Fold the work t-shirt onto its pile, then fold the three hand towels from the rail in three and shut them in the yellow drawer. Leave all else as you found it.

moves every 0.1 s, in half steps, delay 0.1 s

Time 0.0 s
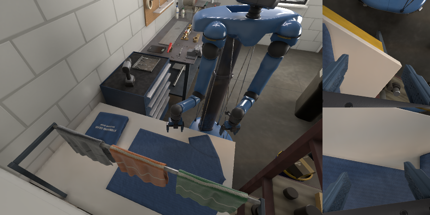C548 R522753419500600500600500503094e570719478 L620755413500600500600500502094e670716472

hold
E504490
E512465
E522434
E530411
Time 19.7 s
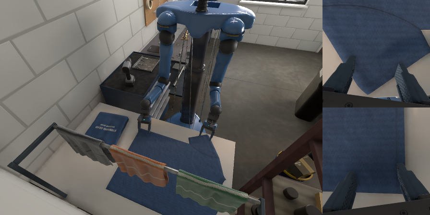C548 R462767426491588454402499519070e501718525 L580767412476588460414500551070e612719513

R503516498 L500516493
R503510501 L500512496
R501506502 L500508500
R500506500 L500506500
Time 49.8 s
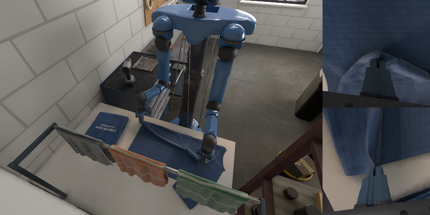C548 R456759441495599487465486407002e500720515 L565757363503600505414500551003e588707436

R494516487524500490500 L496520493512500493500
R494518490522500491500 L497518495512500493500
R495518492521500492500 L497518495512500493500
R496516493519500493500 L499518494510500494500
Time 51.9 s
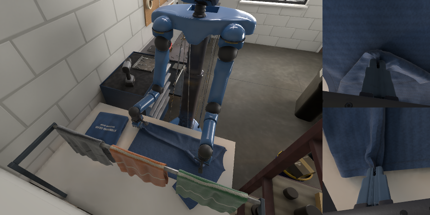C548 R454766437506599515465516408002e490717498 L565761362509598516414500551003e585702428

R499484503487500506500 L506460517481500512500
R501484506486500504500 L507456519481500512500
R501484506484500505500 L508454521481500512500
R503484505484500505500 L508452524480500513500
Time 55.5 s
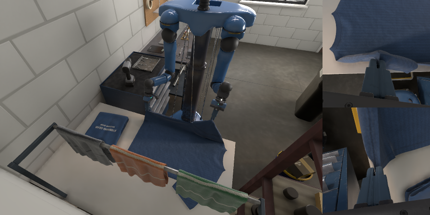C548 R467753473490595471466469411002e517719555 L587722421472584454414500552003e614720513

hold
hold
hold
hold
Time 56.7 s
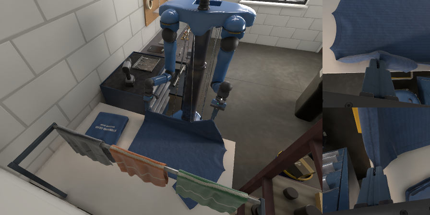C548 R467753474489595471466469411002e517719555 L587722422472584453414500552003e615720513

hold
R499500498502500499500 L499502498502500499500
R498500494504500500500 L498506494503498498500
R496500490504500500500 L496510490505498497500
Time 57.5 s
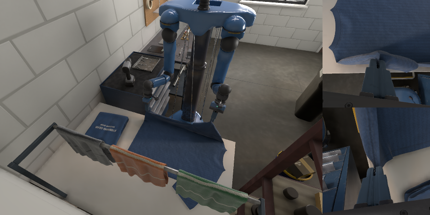C548 R466753471491597477466475409002e514720550 L586726419475587457414500551003e614720509

R494504483510500496500 L491522478508500495500
R492504479511500495500 L490524473510500494500
R491502475513500494500 L489526471512500493500
R490504473513500494500 L487528468512500493500
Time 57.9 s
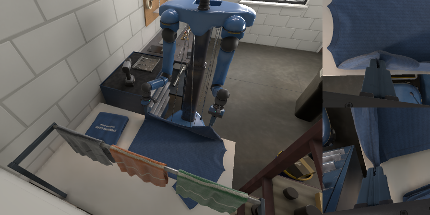C548 R465754466494599486465485408002e508719540 L584731413480592465414500551003e611719500

R490506473515500493500 L485530462514500491500
R489508471517500494500 L484532456515500490500
R487508468519500493500 L482534450518500491500
R488510465519500493500 L480536446517500489500
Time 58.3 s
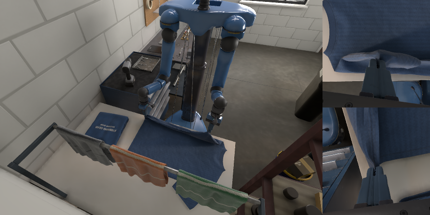C548 R462756461499600497464496407002e503717531 L581738405485596475414500551003e609717491

R488510465519500493500 L479538445517500489500
R488510470519500493500 L481538451517500489500
R488512474517500494500 L484536456515500490500
R491514478516500495500 L485536462514500491500
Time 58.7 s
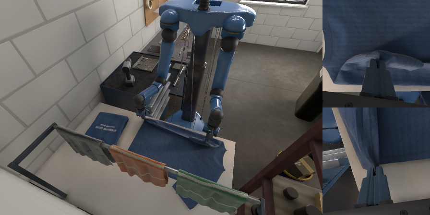C548 R459759453505599513465514407002e494710515 L576748392494599490414500551003e602709472

R492514479516500495500 L488536465512500493500
R493514481513500494500 L489538467512500493500
R494516483511500495500 L488538470512500493500
R495518484511500495500 L488534474510500494500
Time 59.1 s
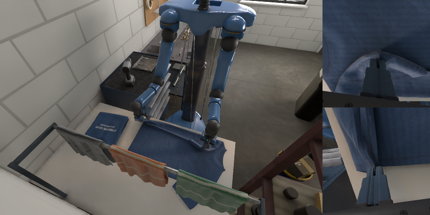C548 R458762449509597523465524409002e491706507 L573755385500600499414500551003e599704463

R496518486510500496500 L491532478508500495500
R495516489510500496500 L493530481507500496500
R496514490508498497500 L495526484507500496500
R497512492506500498500 L496522486507500496500
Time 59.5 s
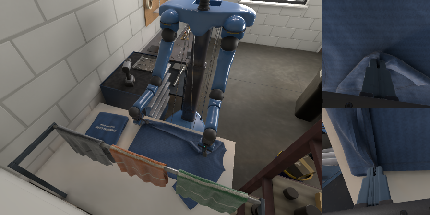C548 R457766446512594531466533412002e487699499 L571762380504600506414500551003e595695453

R498510494506500498500 L495518489
R498506497 L497510495502500499500
hold
hold
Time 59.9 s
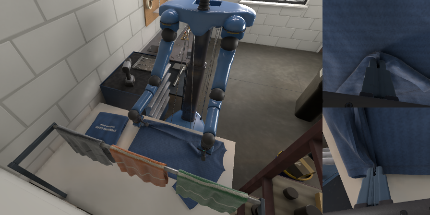C548 R456768445513593534467536413002e485695494 L571766378506599509414500551003e592688446

hold
hold
hold
hold
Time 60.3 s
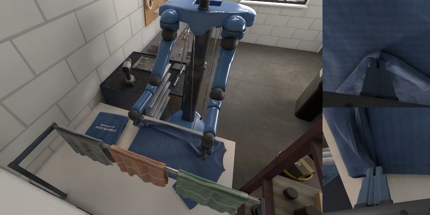C548 R456768445512593534467536413002e485695494 L571766378505599509414500551003e592688447

hold
R498500494 L499502498
R494500487 L501506497
R494500483 L500508496
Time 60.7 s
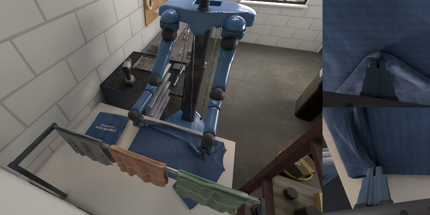C548 R456768444513593534467536413002e484694493 L571766378505599509414500551003e592688446

R495502484500500500512 L498506494500500500513
R497500492 L498502497
hold
hold
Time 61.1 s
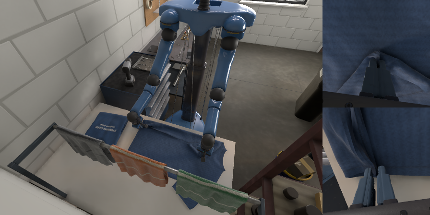C548 R455768441513593534467536413014e483689489 L570767377505599509414500551003e592685444

hold
R500500500
hold
hold
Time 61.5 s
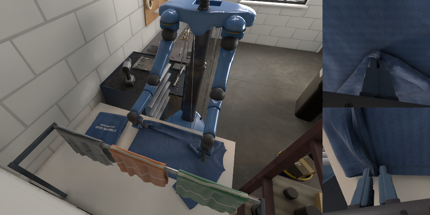C548 R455768441513593534467536413014e482689489 L570767377505599509414500551012e592686444

hold
hold
hold
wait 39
R499498498500500500504 L500498500500500500508
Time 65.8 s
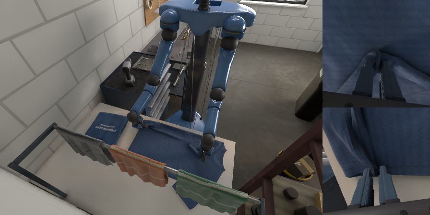C548 R455768441513593534467536413014e482689489 L570767377505599509414500551016e592686444

R496500490 L498496497
R494498483500500500508 L498494494500500500514
R493496481 L497486492
R493492481 L496480490500502500504
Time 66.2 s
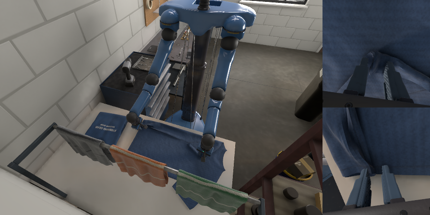C548 R454768439513593534467536413022e481684486 L570766377506599509414500551030e591684444

R496490486496500500500 L497482495498510501500
R498488494492500503505 L497486499498520504503
R501490502490500504500 L497490502498524504500
R500488500490500504503 L497488502498526504504
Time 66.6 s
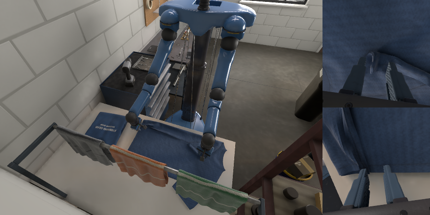C548 R453766436511595531467533411027e480683485 L569763375505600508420499559037e591685444

R501490497492500503500 L495490503498528504500
R501490497492500503500 L496490500498528504504
R501492497492500503500 L494492499499528503500
R501494497492500503505 L494494502499530503503
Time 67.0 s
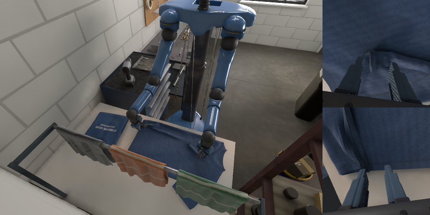C548 R453764436509597524466526410030e483691491 L568761376503600505434498575045e592689447

R501494497490500504500 L492494503498532504500
R502494499490500504500 L492496503498532504504
R502494499492500503500 L494496502499532503500
R501496497492500503504 L494498502498534501504
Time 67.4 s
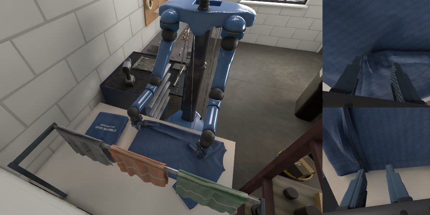C548 R454762435507598517466518408035e486696496 L566760376502600503457498590052e592690448

R501500497490500504500 L492500503498536501500
R502500499490500504500 L490500504499536503504
R502498499492500503500 L489498502499536503500
R502498499492500503503 L489500502498536501503
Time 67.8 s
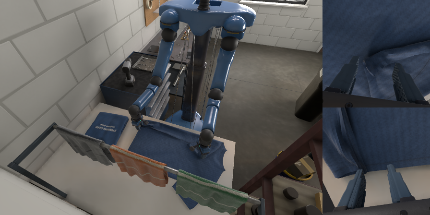C548 R454762434504599511465512407039e487699499 L565760376501600502480498598060e591691449

R504498500492500503500 L489500505498536501500
R504500500493500504500 L489500505498536501504
R503498498493500504500 L489500502498538501500
R503500501492500503503 L489502502498538501503
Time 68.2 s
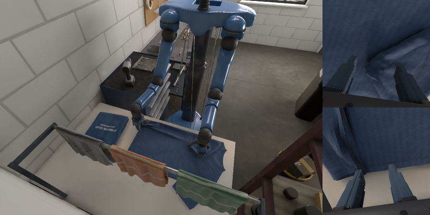C548 R454762434502600505465506406042e489702502 L562760377501600501508499600067e591692451

R503500501492500503500 L489502505500538500500
R503500501494500502500 L489502505500534500500
L492500503501520502500
hold
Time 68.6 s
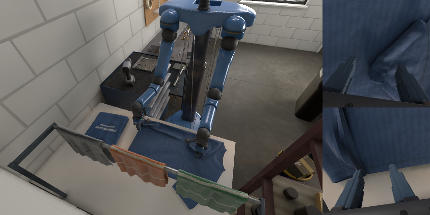C548 R455762434500600500465500406045e491705505 L560760378500600500534500594070e590692451

L500500500500500500500
L500500500
hold
B502500500
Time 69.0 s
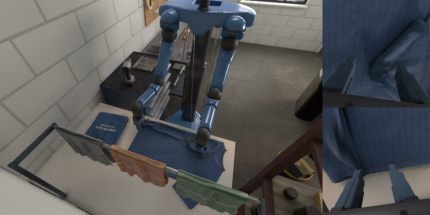C548 R455762434500600500465500406045e491705505 L560761378500600500535499594070e589692451

B505500500
B509500500
B513500500
B516500500
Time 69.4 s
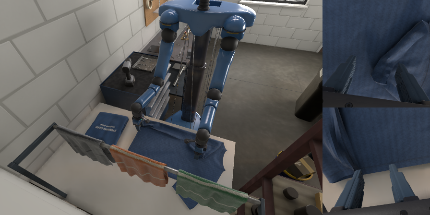C548 R454762432500600500465500406045e490705503 L559760375500600500535500594070e589691449

B519500500
B522501500
B525501500
B527500500
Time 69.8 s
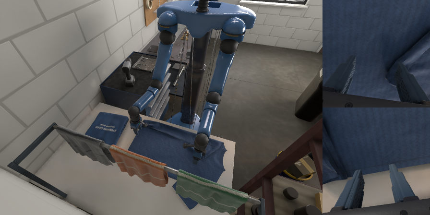C548 R451762422500600500465500406045e486705493 L555760365500600500535500594070e585691438

B529500500
B531500500
B532500500
B532500500
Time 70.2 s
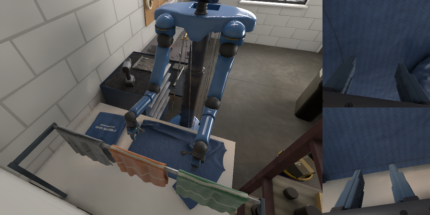C548 R446762411500600500465500406045e483705484 L551760354500600500535500594070e582691429

B531501500
B531501500
R503498501 B530501500
B530500500
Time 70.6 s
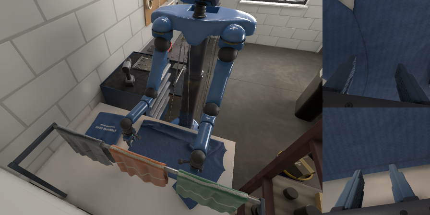C548 R442762397500600500465500406045e478705470 L546760341500600500535499594070e577691416

B528500500
B526500500
B523500500
B521500500
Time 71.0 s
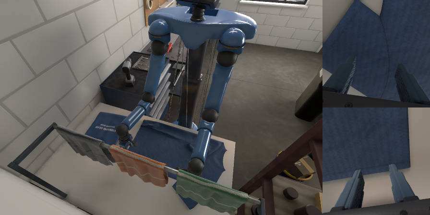C548 R438762386501600500465501406045e474705459 L542761330500600501535499594070e572691404

B517500500
B514501500
B511501500
B507500500
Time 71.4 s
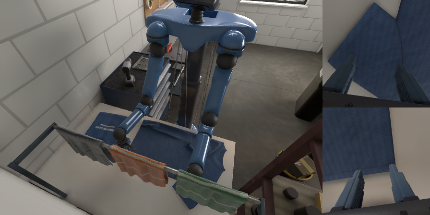C548 R435762379500600500465501406045e471705451 L540761323500600501535499594070e570691397

B503500500
hold
hold
hold
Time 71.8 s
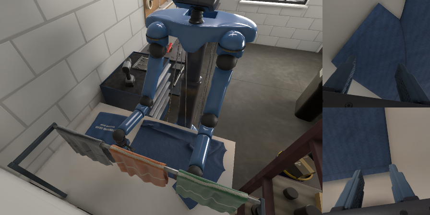C548 R435762378500600500465500406045e471705449 L539761322500600501535499594070e569691395

hold
hold
hold
R500504500 L500506500
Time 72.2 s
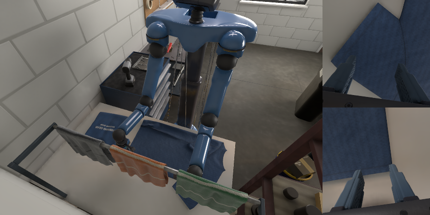C548 R435762378500600500465500406045e471705449 L539761322500600500535499594070e569691395

R500510500 L500512500
R499512498 L501520497
R497514499 L500528496
R496518498 L500534496
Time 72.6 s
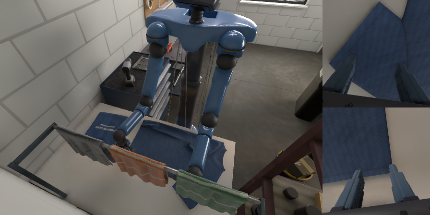C548 R435765378500600500465500406045e470704449 L539765321500600501535499594070e569689393

R498522497 L500534496
R498520497 L500522496
R499514498
R498508501 L500500500
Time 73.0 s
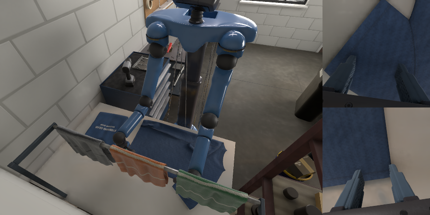C548 R434769377501600500465501406045e470704448 L539770320500600501535499594070e568686390

R500504500 L501502502
L501504502
R501502502 L500506500
L500506500
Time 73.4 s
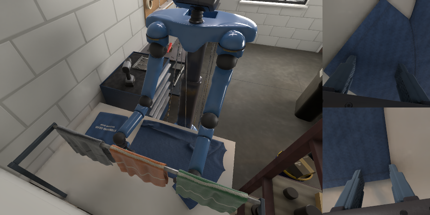C548 R434770377500600500465500406045e470703448 L539771320500600500535499594070e567686390

R500502500 L500506500
R500502500 L500504500
R501504502 L500504500
R501504502 L500504500
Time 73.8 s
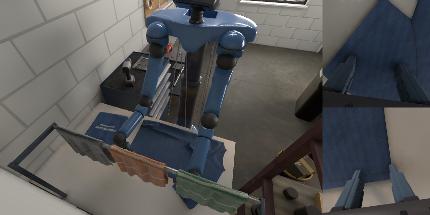C548 R434771377500600500465500406045e470703448 L539772320500600501535499594070e567684389

L500504500
R500500500 L500504500
hold
hold
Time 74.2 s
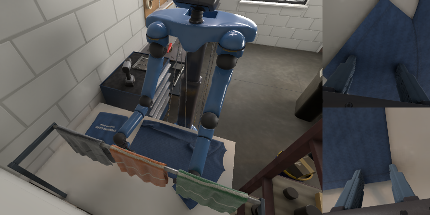C548 R434771377500600500465500406045e470704448 L539773320500600500535500594070e567683388

R499502498
R499506498 L501504502
R500508500 L501506502
R500510500
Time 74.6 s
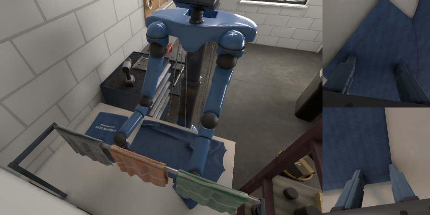C548 R434772377500600500465500406045e470703448 L539773320500600500535500594070e567683388

R500510500
hold
R500506500
L500508500
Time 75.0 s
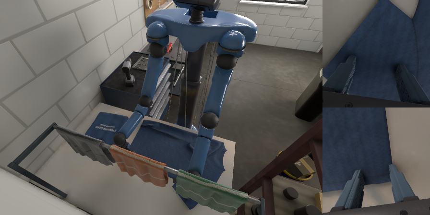C548 R434773377500600500465500406045e470703447 L539773320500600500535500594070e567683388

L501508502500500500493
L502506506
L503508508500500500490
L503508508500500500490
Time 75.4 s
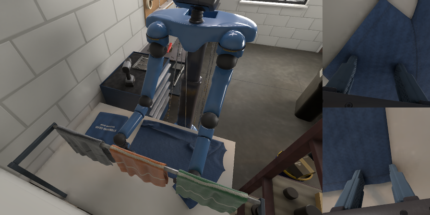C548 R434773377500600500465500406045e470703447 L539773321500600500535500594060e567684389

L503508508502500499490
L503508508
R500508500498500501494 L503508508500500500494
R501508502 L504508510
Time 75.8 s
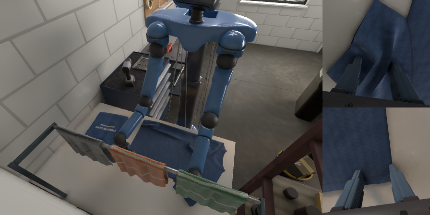C548 R434773377500600500465500406045e470703447 L540773322500600500535500594045e568687391

R503506505500500500490 L504510510500500500494
R503506505500500500490 L504510510
R502508506500500500490 L504510510502500499493
R502508506 L505510511
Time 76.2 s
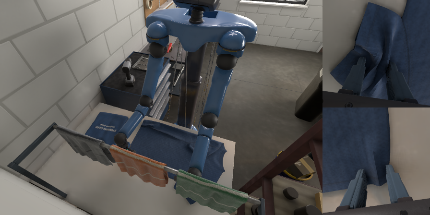C548 R434773378500600500465500406030e470704448 L540773323500600499535501594032e569690394

R503508505500500500492 L504510510502500499494
R504506507 L504510510
R503506505500500500494 L504508510500500500493
R502508506 L504508510
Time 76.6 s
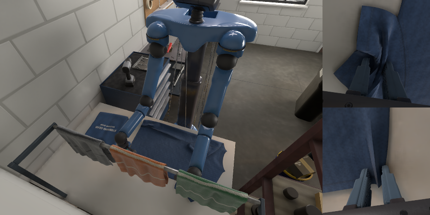C548 R435773379500600500465500406017e471705450 L541773324500600500535500594019e569692395

R502508506500500500494 L504508510502500499494
R503506508 L504508510
R503506508502500499497 L504510510502500499495
R503508508 L504510510
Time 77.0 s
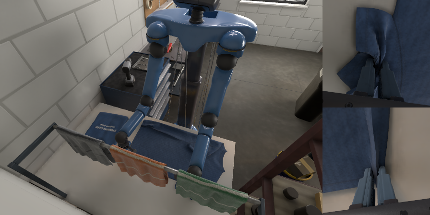C548 R435773380499600500465500406008e471706451 L541773326500600500535500594007e570694397

R503508505 L504508510
R504506507 L505508511
R503506508 L504510510
hold
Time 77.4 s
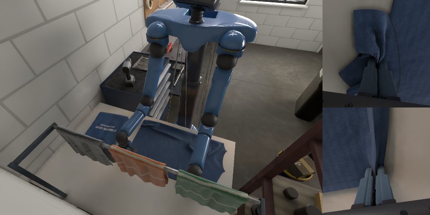C548 R436773381500600500465500406007e472707452 L542773327500600499535501594006e571696400

R502508503 L502508506
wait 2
L502510503
R502506503
hold
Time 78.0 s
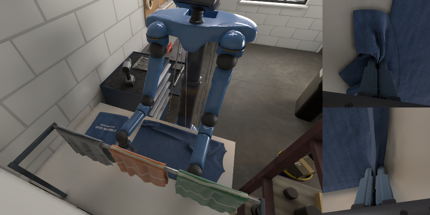C548 R436773381499600500465500406007e472707452 L542773327500600499535500594006e571696400

R501506502
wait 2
R502500503497500499500 L503498508501502502500
R503496505496502500500 L505488511
R503488508496502500495 L505476511498500501500
